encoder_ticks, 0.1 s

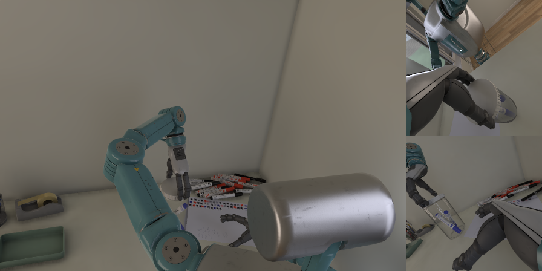R joints 64 -5 -81 61 117 -15 11, 465 270 93, -45 84 -30, 88 47 -1, 96, tips 15 -18 119, 21 111 121, 4 112 122. L joints 121 63 -116 65 132 -107 -123, 450 452 208, 0 0 -100, 59 81 0, 90, tips 17 11 124, 21 -94 126, 4 -94 125. Torso joints 228. Camera -356 25 994, 77 34 -54, 46 -88 11
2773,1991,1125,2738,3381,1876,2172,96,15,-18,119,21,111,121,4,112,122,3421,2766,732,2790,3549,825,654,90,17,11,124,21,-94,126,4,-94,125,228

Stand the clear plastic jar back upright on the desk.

2772,1991,1125,2739,3380,1876,2172,96,15,-19,120,21,111,121,4,112,122,3412,2803,750,2720,3565,877,770,75,18,-29,127,18,-72,126,7,-77,124,228
